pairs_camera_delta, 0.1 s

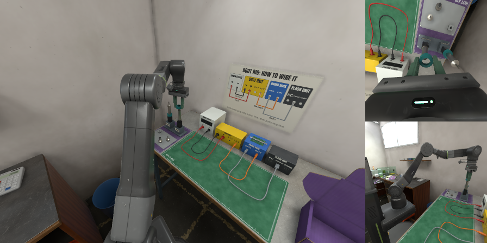R -23 -94 821, 0 83 56, -91 -24 34, 34. Base. Head -36 34. Camera 587, 0 -83 -56

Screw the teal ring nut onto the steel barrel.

position x=+3 y=+9 z=+2 rotation rx=-0.1 ry=+0.0 rz=-0.1 grip=-6 | base forward=+0 left=+0 turn_left=+0.0
